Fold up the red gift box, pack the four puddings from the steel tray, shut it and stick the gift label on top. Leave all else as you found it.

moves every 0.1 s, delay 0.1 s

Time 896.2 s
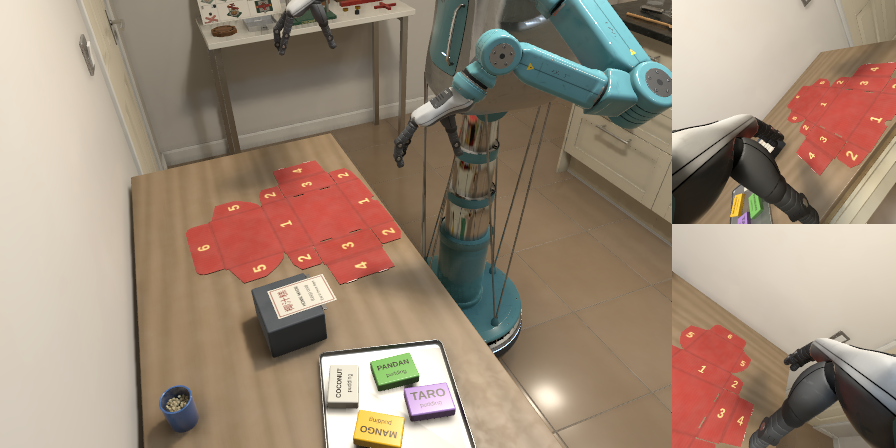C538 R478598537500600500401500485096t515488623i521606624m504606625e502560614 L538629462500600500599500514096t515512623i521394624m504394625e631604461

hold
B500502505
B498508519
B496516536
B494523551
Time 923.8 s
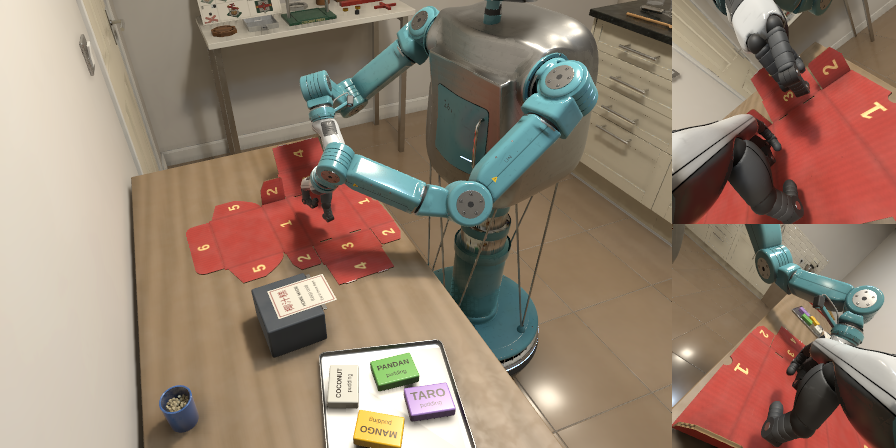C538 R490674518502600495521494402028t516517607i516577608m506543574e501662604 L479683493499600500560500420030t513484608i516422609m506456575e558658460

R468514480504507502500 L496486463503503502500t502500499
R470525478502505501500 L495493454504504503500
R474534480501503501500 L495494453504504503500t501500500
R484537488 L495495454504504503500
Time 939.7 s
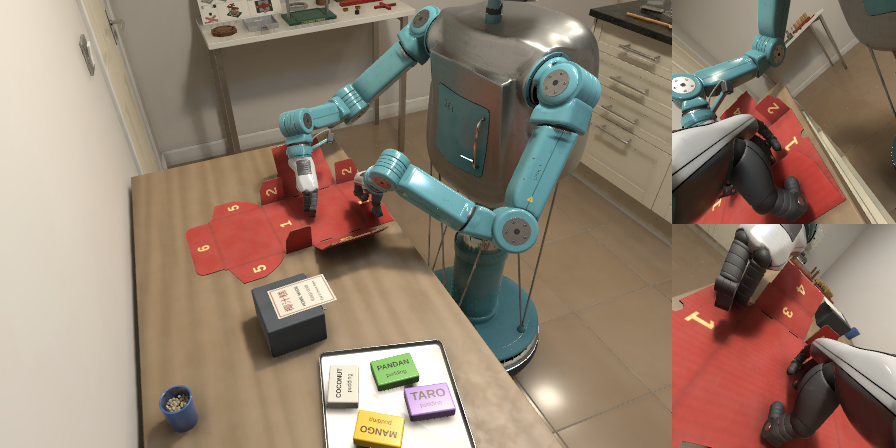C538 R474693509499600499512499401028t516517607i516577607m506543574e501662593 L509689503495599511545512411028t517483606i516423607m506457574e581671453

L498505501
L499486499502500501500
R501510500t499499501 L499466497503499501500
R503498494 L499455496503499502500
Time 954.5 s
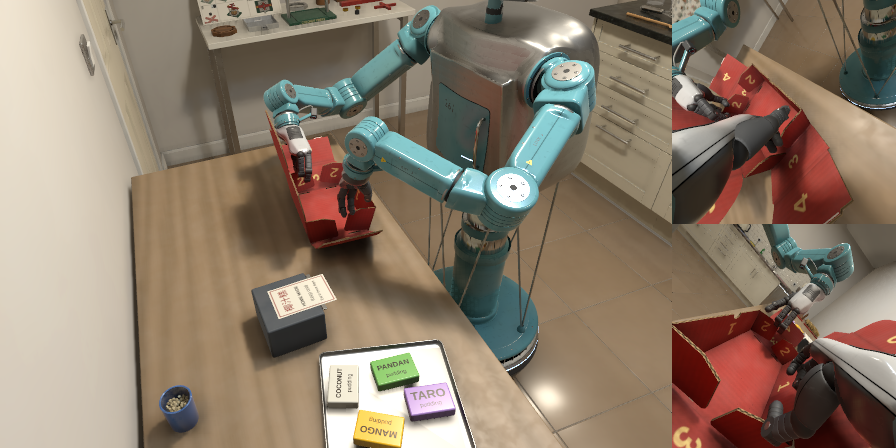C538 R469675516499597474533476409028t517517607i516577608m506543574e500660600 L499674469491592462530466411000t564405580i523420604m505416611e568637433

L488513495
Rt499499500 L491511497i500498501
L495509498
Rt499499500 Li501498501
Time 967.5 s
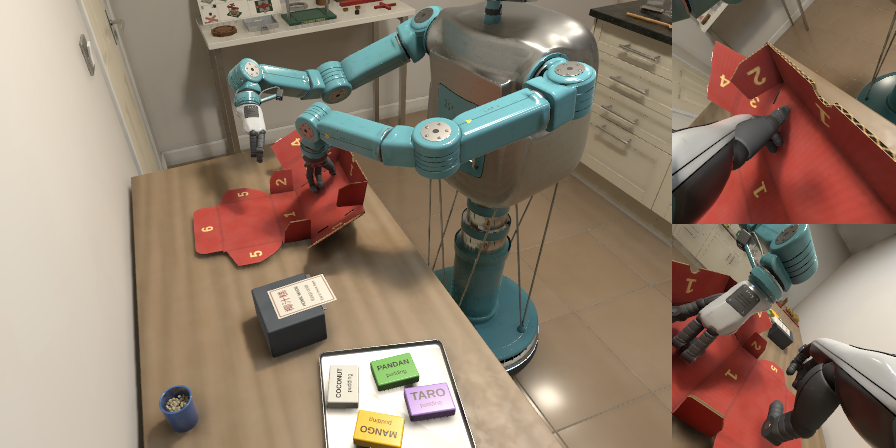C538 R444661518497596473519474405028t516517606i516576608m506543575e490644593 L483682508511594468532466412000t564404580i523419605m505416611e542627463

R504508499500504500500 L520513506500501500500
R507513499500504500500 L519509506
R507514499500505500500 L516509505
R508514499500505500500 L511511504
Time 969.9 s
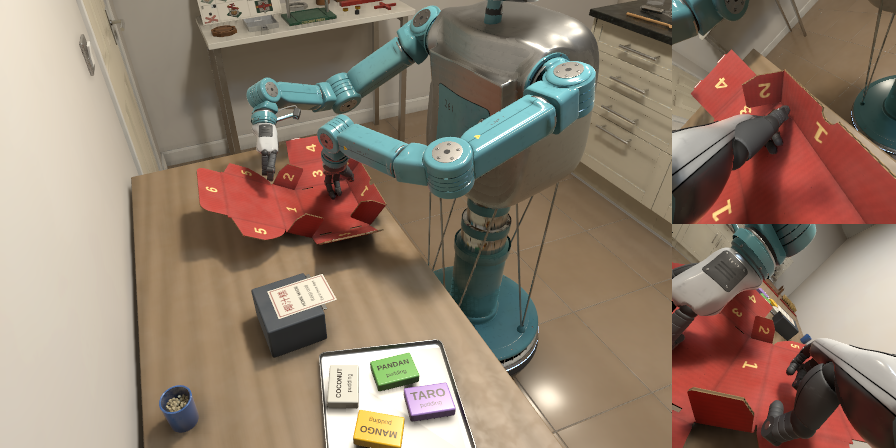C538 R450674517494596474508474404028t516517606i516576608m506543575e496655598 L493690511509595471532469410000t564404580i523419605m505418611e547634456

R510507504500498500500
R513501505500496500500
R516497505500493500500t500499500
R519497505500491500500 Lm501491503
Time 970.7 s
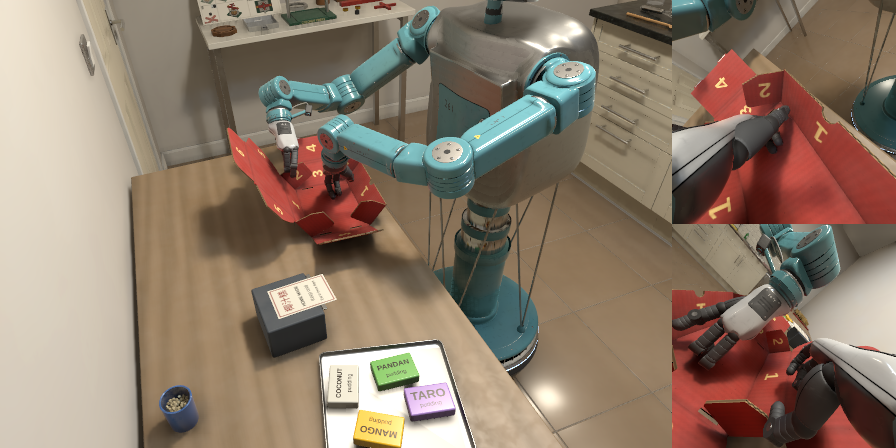C538 R463674520497596473522475406028t515517606i516576608m506543575e499659604 L493690511509595471532469410000t564404580i523419605m505417611e547633456

R516504504t503499500
R514505504 Lm501490503
R513506503
R512507503
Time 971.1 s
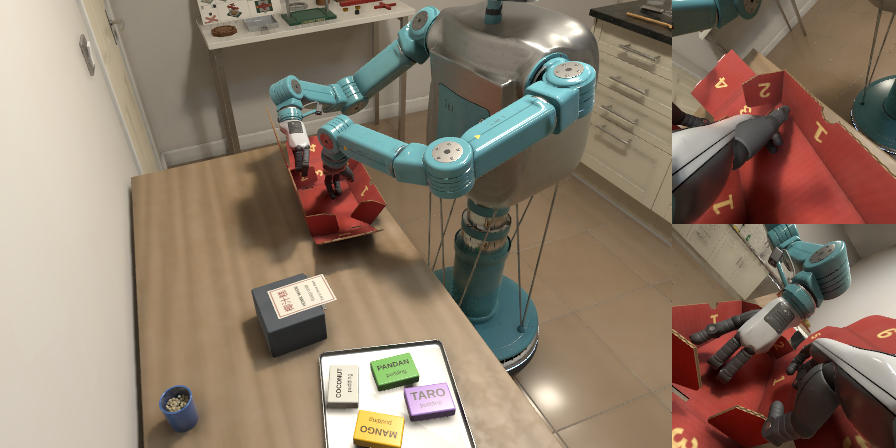C538 R469675522497596473522475406028t516517607i516576608m506543575e502662608 L493690511509595471532469410000t564404580i523419605m505417611e547633456

R511507502
R509507502 Lm501489503
R506507502
hold
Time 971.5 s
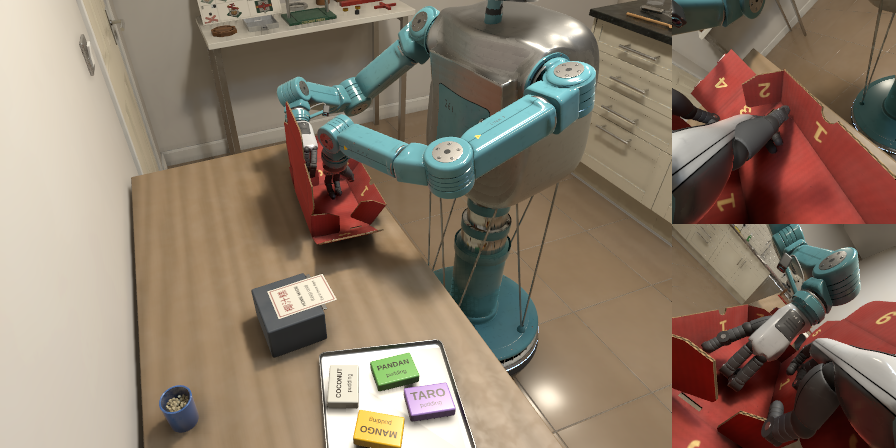C538 R474676522497596473522475406028t516517606i516576608m506543575e504664610 L493690510509595470532469410000t564404580i523419605m505417611e547633456

R501506501
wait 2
Rt503498501 L505492497m501489504
L507475494
L505461491m500496501e499475491
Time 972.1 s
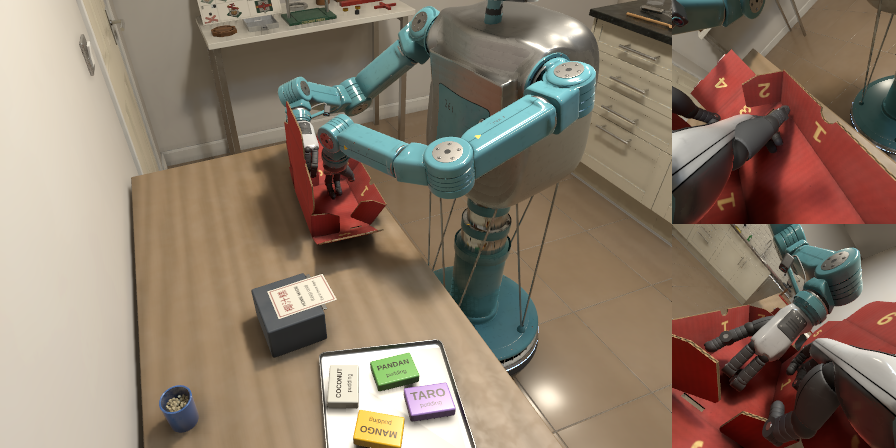C538 R474676522497596474522475406027t515518606i516576608m506543575e504664610 L494689510510595470531468411000t564404580i523419605m505411613e547633455

L504457489m499507497
Rt503498500 L504457487m499509497
L506460485
L512473474498502503500
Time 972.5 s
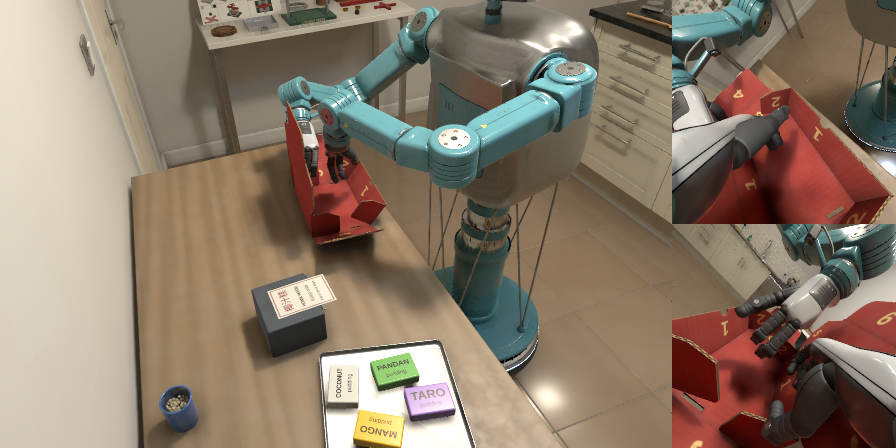C538 R474676522497596474522475406027t516517607i516576608m506543575e504664610 L496672506511594468530466411000t564404580i523419605m505412612e548623451

Rt503498500 L520488463497504507500
Rt502497500 L525496456496504509500m500501499
L526498456496504509500e540497463
L522501460497504508500
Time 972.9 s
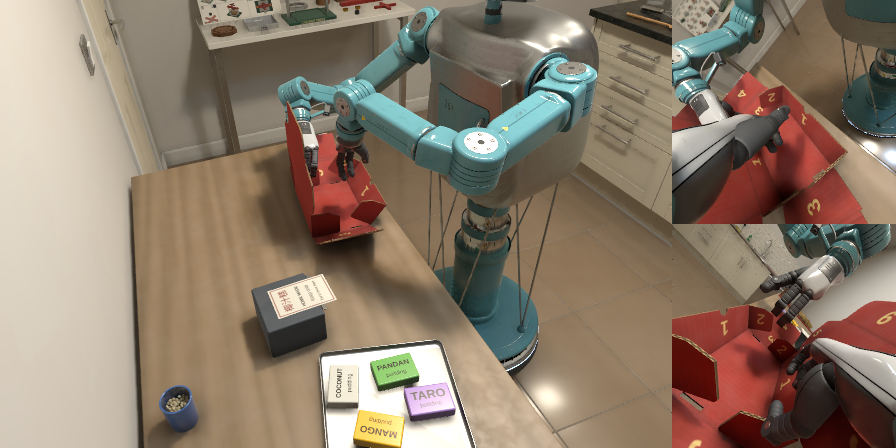C538 R474676522497596474522475406028t517517607i516576608m506543575e504664610 L501665494503594465530466411000t564404580i523419605m505415612e557621438

L518505466498503506500
L510512477
Rt501498500 L503517487
L498517494
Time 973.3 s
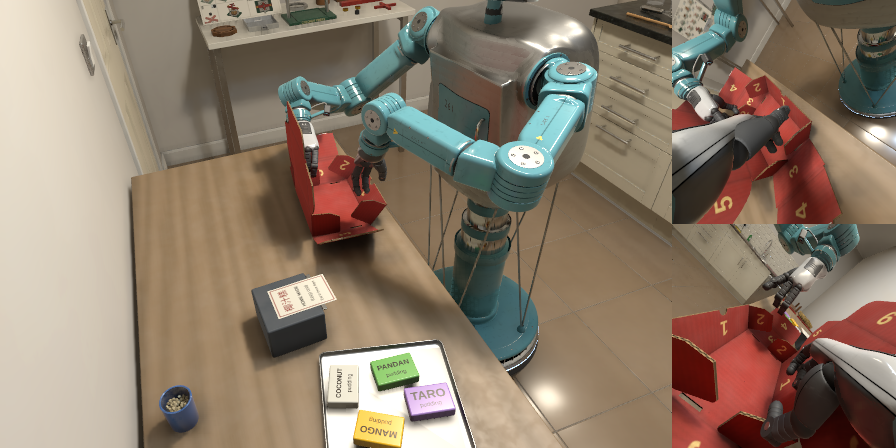C538 R474676522497596474522475406028t517517607i516576608m506543575e504664610 L509665477491592462529466410000t564404580i523419605m505416611e571621427

L494513496499500500500
L489509497
Rt501499500 L486507496
R500506500 L485507496
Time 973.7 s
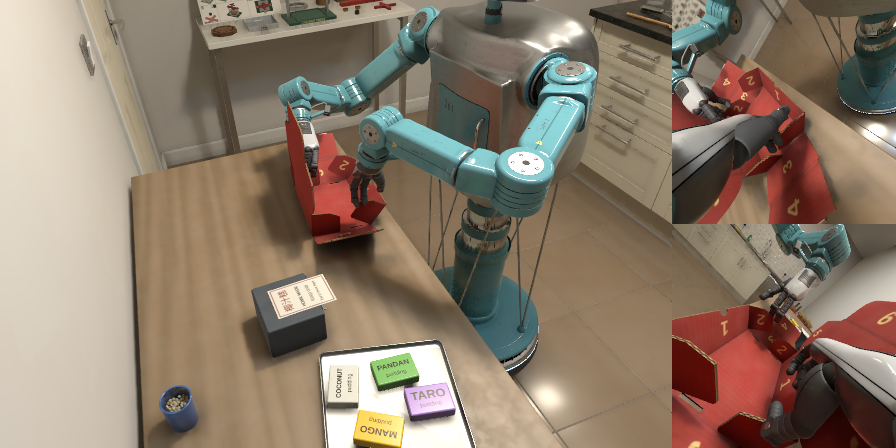C538 R474676522497596474522475406028t517516607i516576608m506543575e504664610 L507671475491592462529466411000t564404580i523420604m505416611e571624427

L485508495i500500501
L485510496
L486511496
Rt500499500 L487512497i500499501
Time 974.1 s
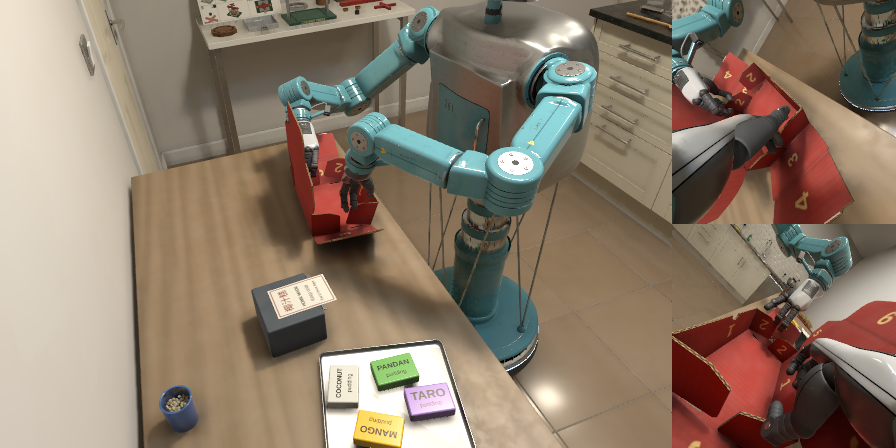C538 R474676522497596474522475406028t517517607i516576608m506543575e504664610 L501674473491592462529466411000t564404580i523420605m505416611e568625430

L488512497
L492510497
L496508498
Li500499500
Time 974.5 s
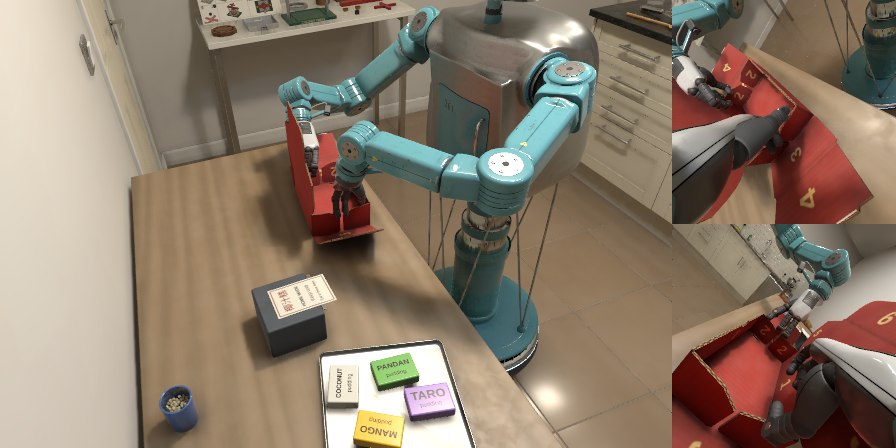C538 R474676522497596474522475406028t516517607i516576608m506543575e504664610 L496677472491592462529466410000t564404580i523420605m505417610e565627432

Li500498500m499498502
hold
hold
Lm499497502
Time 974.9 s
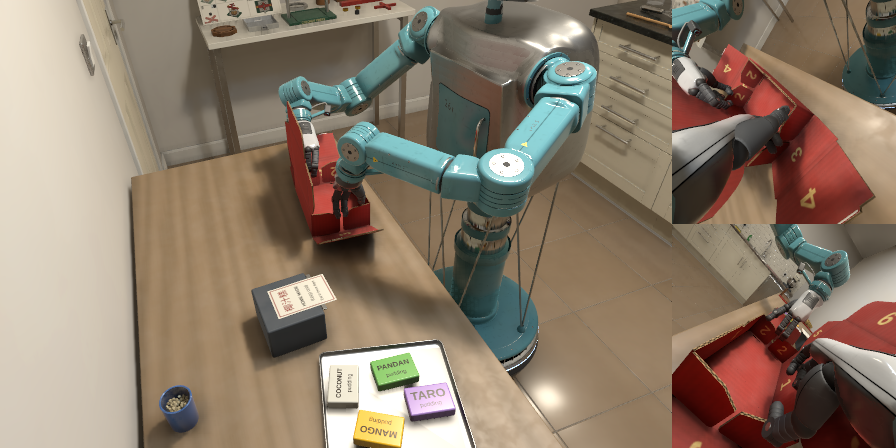C538 R474676522497596474522475406028t516517607i516576608m506543575e504664610 L496678473490592463529467410000t564404580i523419605m505418610e565627432

Li501500501m499497503
hold
Lm498496503
hold
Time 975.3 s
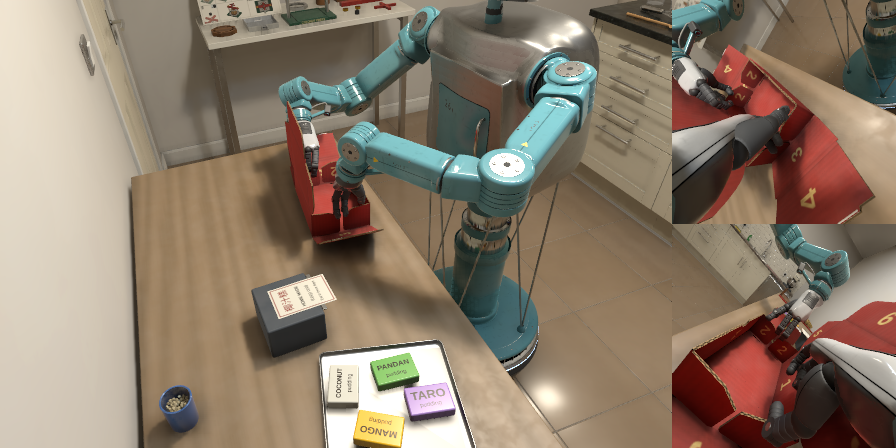C538 R474676522497596474522475406028t516517607i516576608m506543575e504664610 L496677473490592463529467410000t564404580i523419605m506417611e565627432

R500501502
R501489507t502500500 Lm498496502
R502476515 Li501499500
R500469528t500501500 Lm498495502
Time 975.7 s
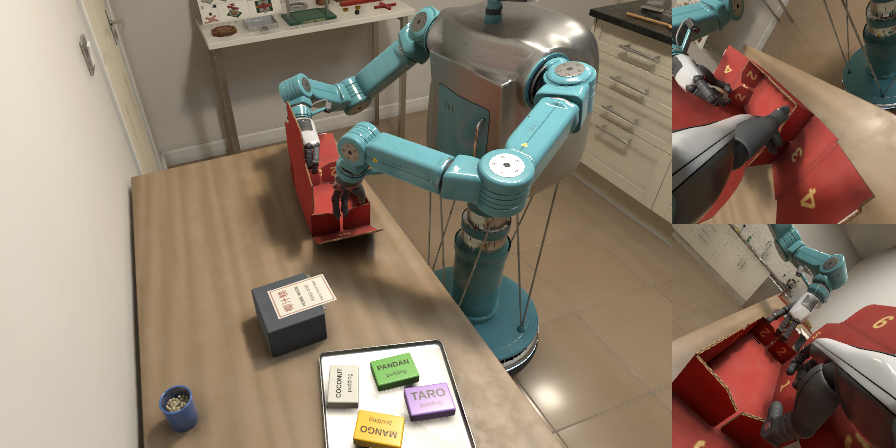C538 R475673525497596474522475406028t517516607i516576608m506543575e504664612 L496677473490593464528468410000t564404580i523420605m505417611e566627432

R496470539500500499500
R492474545502499498500t499500500
R488480547505498497500 Lm498496501
R484486547508496496500
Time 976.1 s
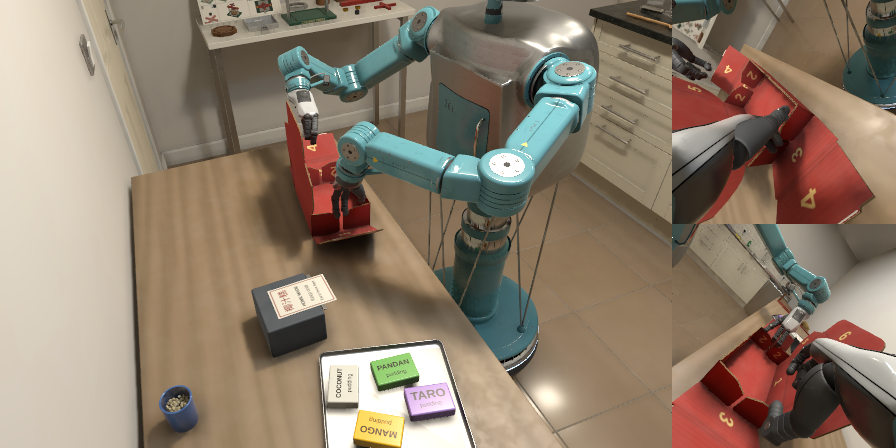C538 R474661541499597475522476406028t517517607i516576608m506543575e503658622 L496677473489593464528468410000t564404580i523420605m505416611e566627432

R484491540508496495500
R490495523505498497500
hold
Lm498498502
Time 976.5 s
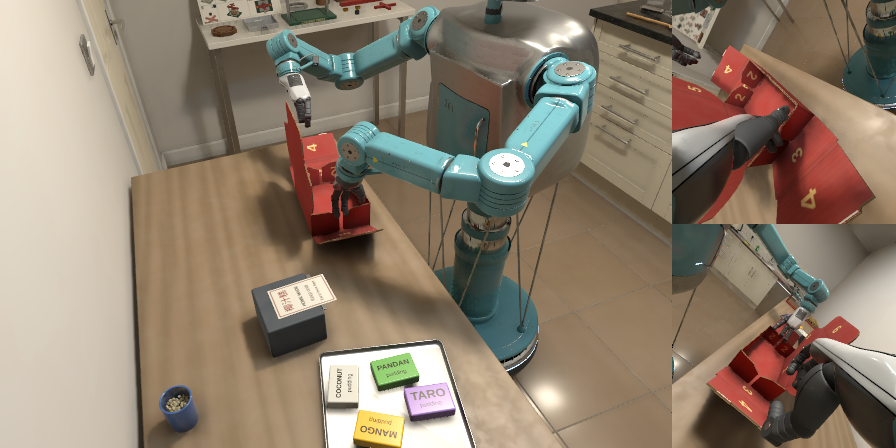C538 R471658555504598483525482405028t516517607i516576608m506543575e501651629 L496677473489593464528468410000t564404580i523420605m505415611e566627432

hold
hold
hold
R498502499
R498502498
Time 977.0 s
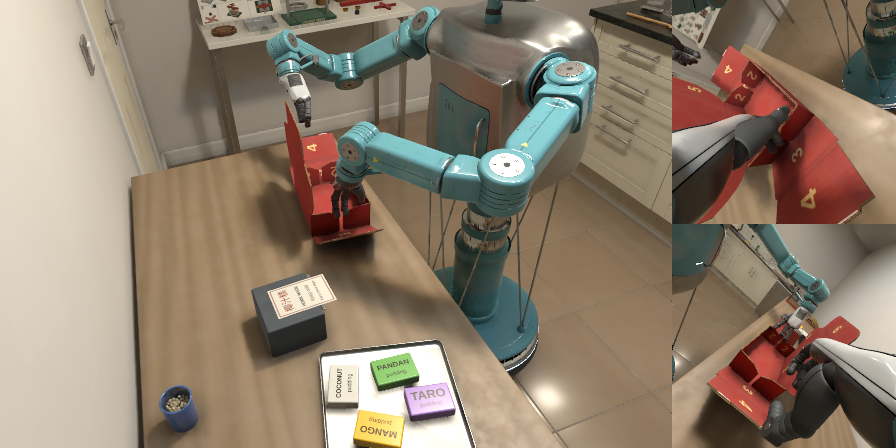C538 R471658555504598483525483405028t516517607i516576608m506543575e501651629 L496677473489593464528468410000t564404580i523420605m505416611e566627432

hold
R499501499
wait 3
Rt500499502i499502504m500500502
Rt502493511i500510513m499501517
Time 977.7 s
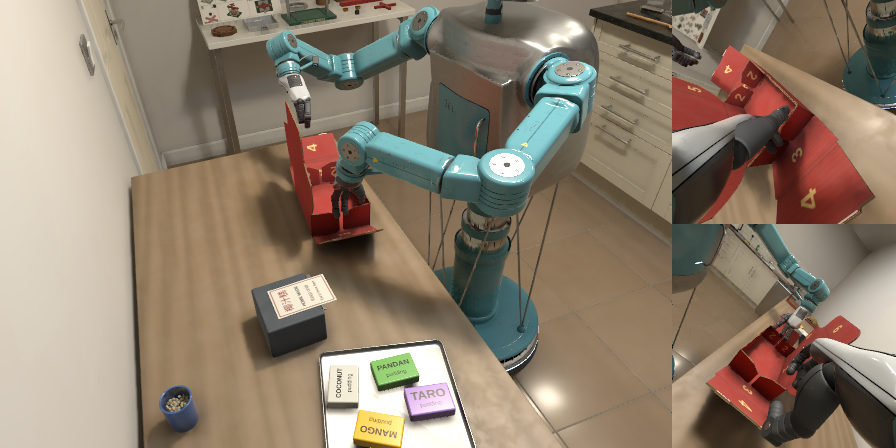C538 R470658555504598483525482405028t516517607i516577608m506543575e501651629 L496677473489593464528468410000t564404580i523420605m505416611e566627432

Rt502484516i502521516m498519538
Rt498476514i503522512m498552546
Rt498478506i505517504m499555533
Rt499486500m500543513 Li500500501
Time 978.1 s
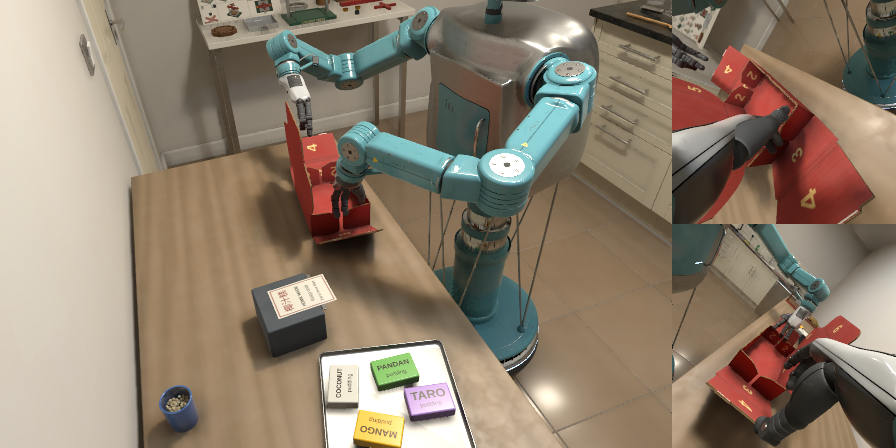C538 R470658555504598483525483405076t517497624i518601625m504574621e501651629 L496677473489593464528468410000t564404580i523420605m505416611e566627432

Rt499495499i503503500m500521501
Ri501501500
Rm500504499 Li500499500
Rt500501500i500498500m500500499
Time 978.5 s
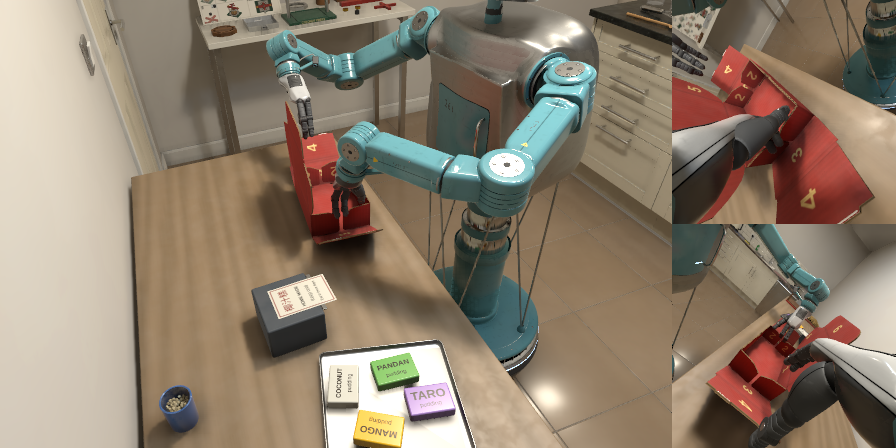C538 R470658555504598483525483405096t515488623i521605624m504605626e501651629 L496677473489593464528468410000t564404580i523420605m504416611e566627432

R497502504501500500500t500506501i500492501m500493499 Li501499500
R495504509t500512501i500487501m500488500 Li501499500
R493505513502500500500t500515501i500487500m500487500
R493505513t500513500i500488500m500487500
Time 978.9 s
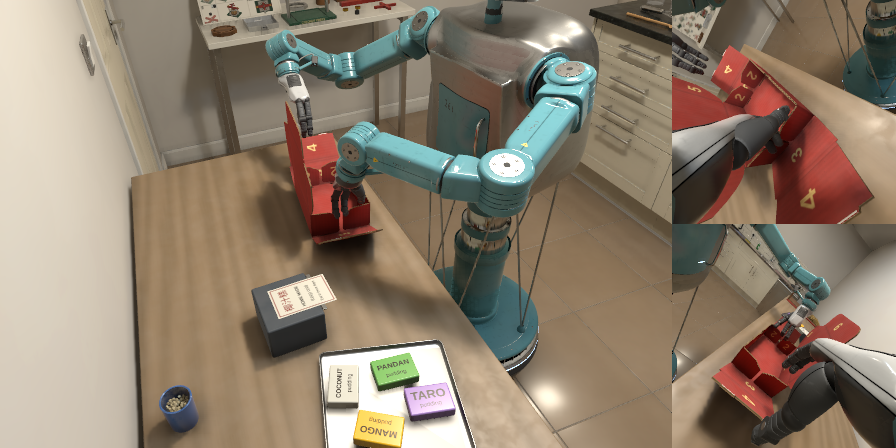C538 R470659558504599484525484404084t516497624i521595626m504597625e501651630 L496677473489593464528468410000t564404580i523420605m504416611e566627432

R494504513t500512500i500488500m500488500 L499507498
R494505513502500500500t500511500i500494500m500488500 Lm499498502
R493505513t500506500i500495500m500495500
R493505513t500504500i500496500m500496500
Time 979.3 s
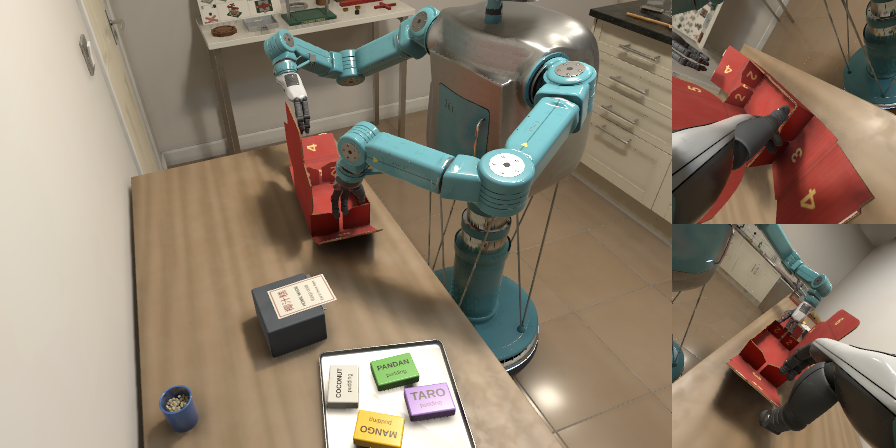C538 R468660563504599486525485404058t516510624i521583625m504584625e502650633 L496677473489593464529468410000t564404580i523420605m504416611e566627432

R493504513501499501500t500501500i500498500m500499500 Lm499497502
R494504513502499501500t500510499i500493499m500496499
R494504513502500500500t499500500i500499500m500499500
R494505513502500500500t499500500 Li501499501m499496502
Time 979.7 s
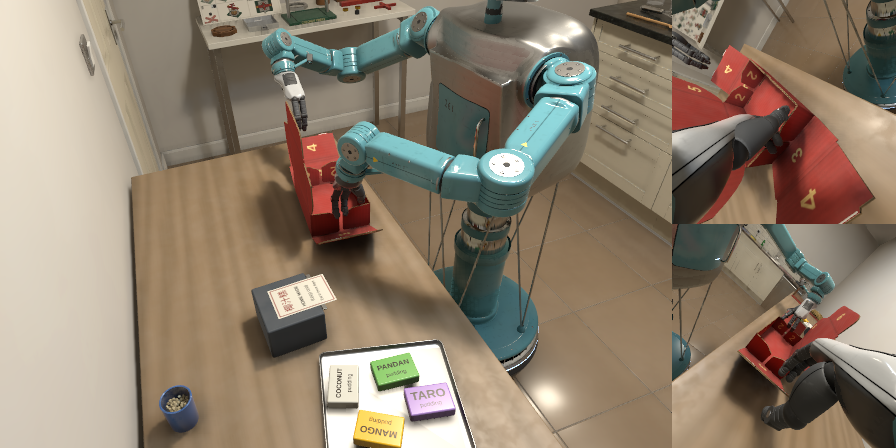C538 R466662569503599488526488404046t516517624i521577625m504579625e503649636 L496677473489593464529468410000t564404580i523420605m505417611e565627432

R493505513t500497500
R493505512501500500500t500499500
R495513508500500500500
R498523502498500499500 Lm499496502
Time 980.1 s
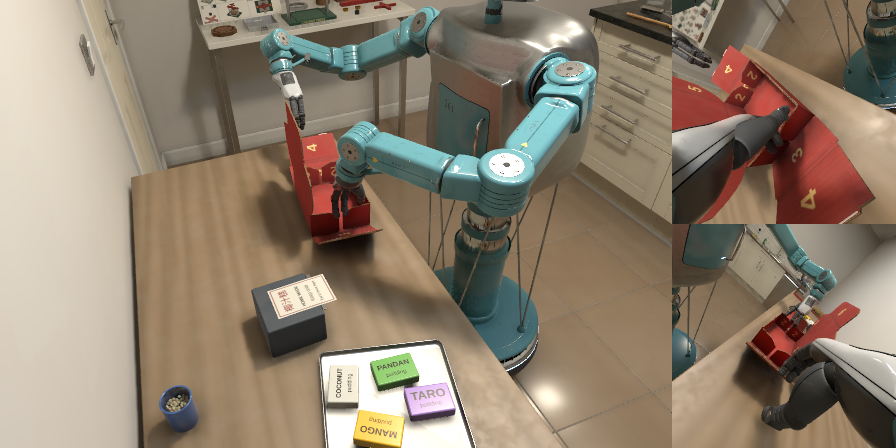C538 R464664574503599489526489404049t515515624i521578625m504579625e505648638 L496677473489593464529468410000t564404580i523420605m505416611e565627432

R500528497496500499500
R501526494496500498500
R502516490496500498500
R503503485495500499500
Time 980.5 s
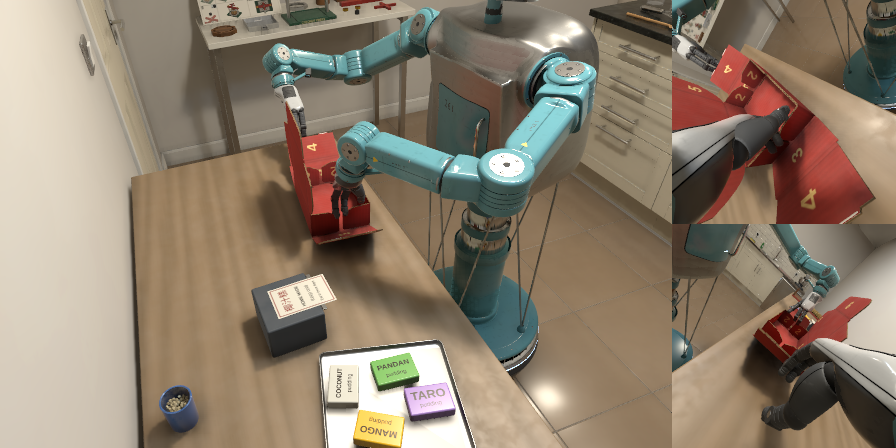C538 R464673574505599485525484405049t515515624i521579625m504579625e508652639 L496677473489593464529468410000t564404580i523420605m505416611e565627432

R506490478495500499500
R508482472495500498500
R509480468494500498500
R510483465494500498500
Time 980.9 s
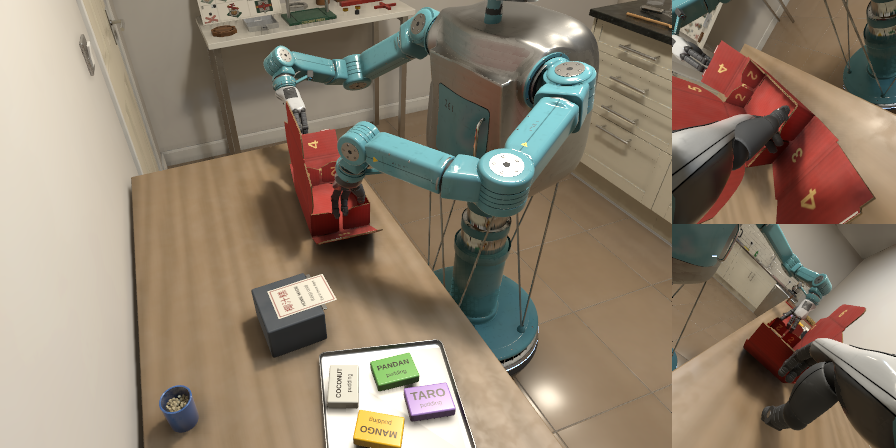C538 R466669564507597477525476406049t515515624i521579625m504579625e507655635 L496677473489593464529468410000t564404580i523420605m505416611e565627432

R511488463494500498500
R511492462494500498500 Lm499497501
R509496468495500498500
R506500476496500499500
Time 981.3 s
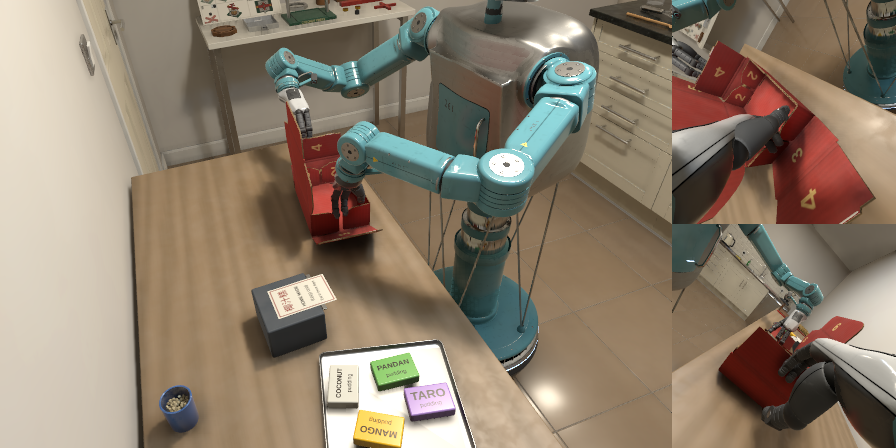C538 R470665550509595470525468408049t515515624i521579625m504579625e505657627 L496677473489593464529468410000t564404580i523420605m505416611e565627432

R505504479495500499500 Lm499498501
R506507477494500498500m500500501
R507512475494500498500 Li500498500
R507517476496500498500 Lm499498502
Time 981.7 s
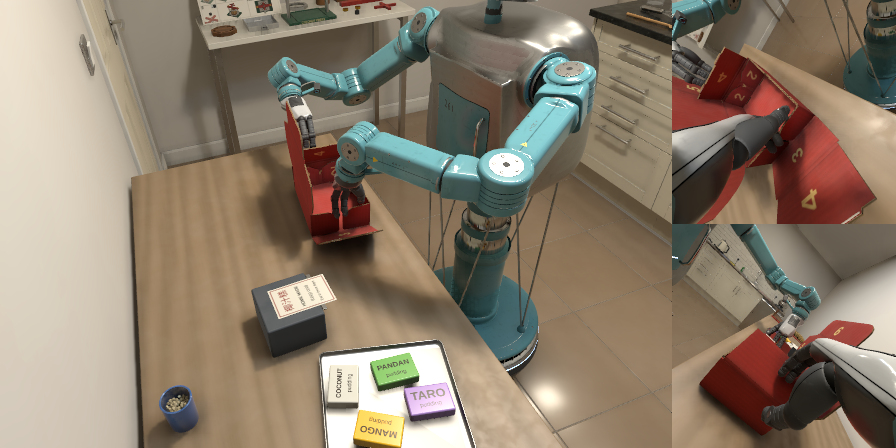C538 R473665540510592463524462411048t515515624i521578625m504578625e505661622 L496677473490593464529468410000t564404580i523420605m505416611e565627432

R506520480500500500500i500503500m500502500
R504521484505500502500t500501500i500502500m500502500
R502519489511500503500 Li501500501
R501515493515500504500t500502500i500498500m500501500 Lm499497502
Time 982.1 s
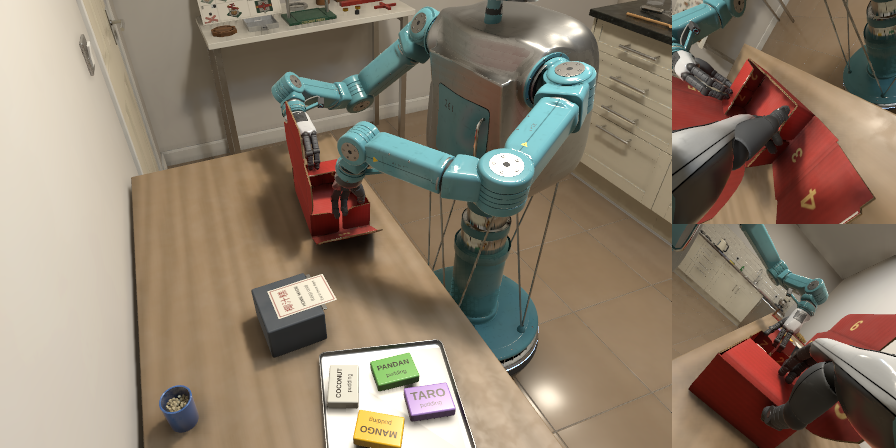C538 R475673531510593464524462410048t515515624i521579625m504577625e506665617 L496677473489592463529468410000t564404580i523418605m505416611e565627432

R500512496516500505500t500503500m500499500
R500511497516500505500t500508499i500495500m500497500
R499512498515500505500t500506499i500497500
R499513499513500504500
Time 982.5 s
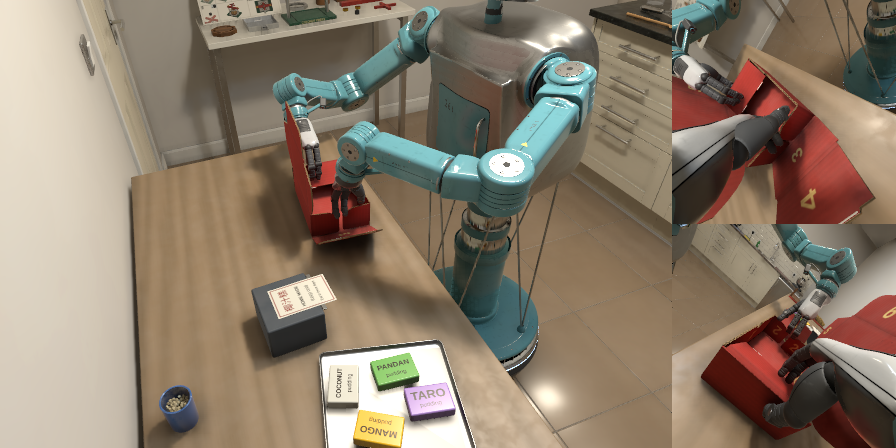C538 R475678530504599486526485405042t515519624i521576625m504576625e502661613 L496677473489593464529468410000t564404580i523419605m505416611e565627432

R499514500509500503500t500505500i500497500m500497500
R499516501506500502500m500497500
R499516501504500501500i500497500m500497500
R499515502503500500500t500504500i500496500m500497500 Li500500501
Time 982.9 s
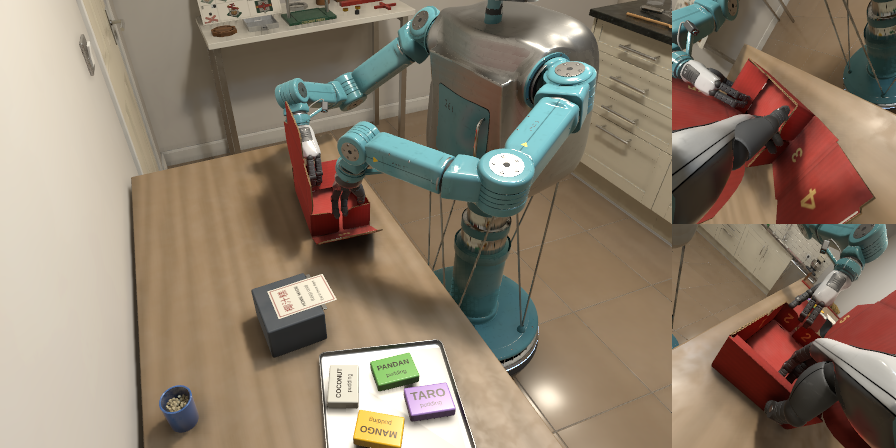C538 R475684531501600498526498403035t515523624i521573625m504573625e500660611 L496677473489593464529468410000t564404580i523419605m505416611e565627432

R498511502502500500500t500504499i500496499m500497500
R498506503t500506499i500495499m500496500
R497502504t500506499i500495499m500496500 Li500499500
R497500504t500506499i500495499m500496499 Lm499496502
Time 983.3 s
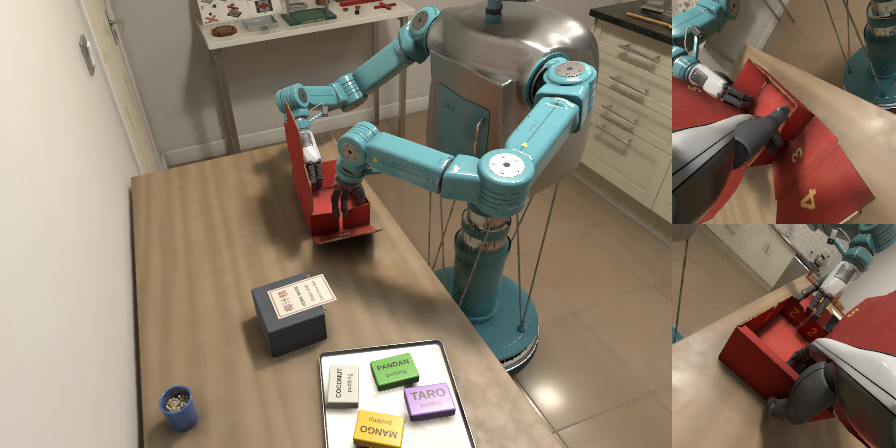C538 R475687532501600500526500403028t515527623i521570625m504570625e501661611 L496677473489593464529468410000t564404580i523420605m505416611e565627432

R498499503t501506499i500495499
R498498502t501507499i500494499m500496499
R499498502t501507498i500494499m500496499 Li501500500
R499499501t500507499i499493499m500495500
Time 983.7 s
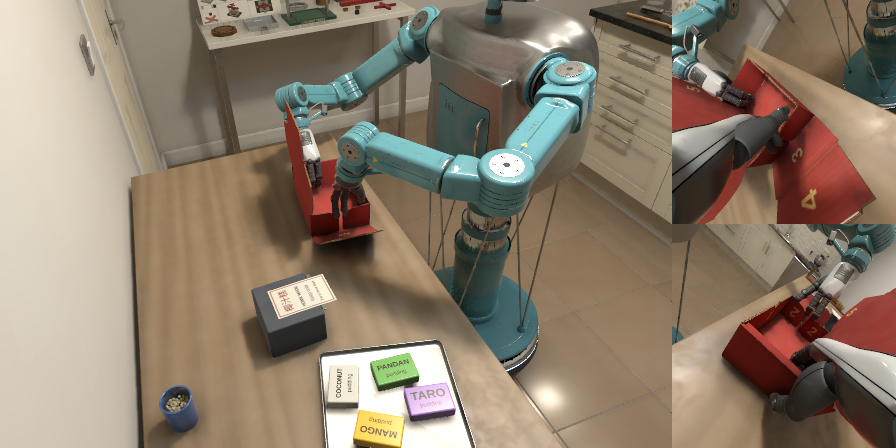C538 R474687533501600500526500403019t516533622i521567624m504567624e501660612 L496677473489593464529468410000t564404580i523420605m505416611e566627432

Rt500507498i499493498m500495499
Rt501507498i500493498
Rt501509497i500493498m500496499
Rt501510497i500493499 Li501499500
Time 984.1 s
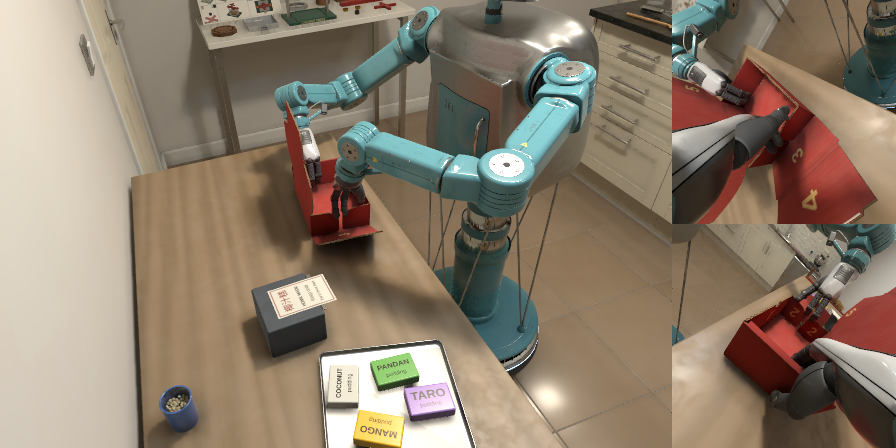C538 R474686534501600500526500403010t516537622i521561623m504562624e501660612 L496677473489593464529468410000t564404580i523420605m505416611e565627432

Rt501511497i500493499m500496500
Rt501512496i500493498m500497499
Rt501513495i500492497m500496499 Li500498500
Rt501515495i499491497m500495499
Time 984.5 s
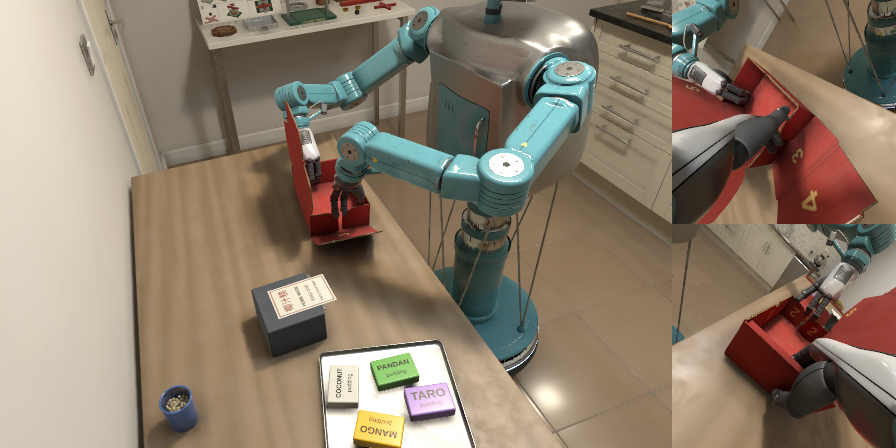C538 R474686534501600500526500403005t516539622i521558624m504559623e501660612 L496677473489593464529468410000t564404580i523420604m505416611e565627432

Rt502516494i499491497 Li500498501
R500501498500500502500t502517493i499490496m500495498 Lm500497501
R500501498499501505500t502519492i500488496m500494498 Li501499501
R501501498497501510500t502520492
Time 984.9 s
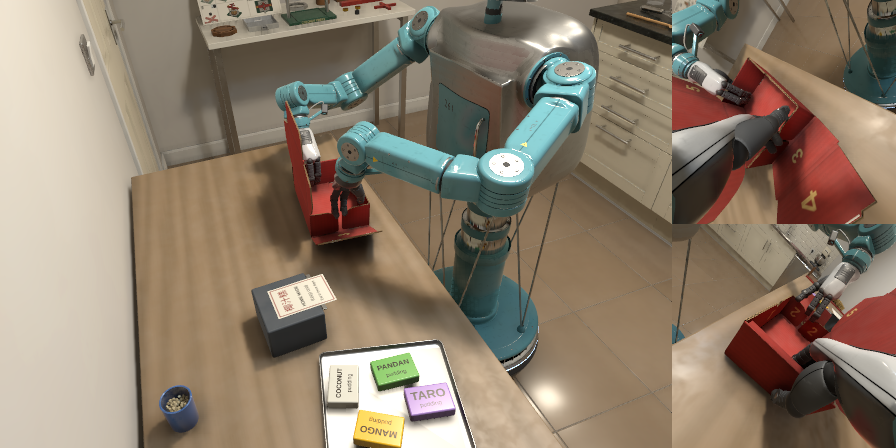C538 R474686534499600500526501403004t516539622i521558624m504558624e501660613 L496677473489592464529468410000t564404580i523419605m504416611e565627432

R502501499494500517500t502521491i499488495m501493497 Li501500501
R503500500493500522500t502523490i499487495m501492497
R503500500492500525500m501492496 Lm500498502
R503501500492500526500 L501507498498500498500
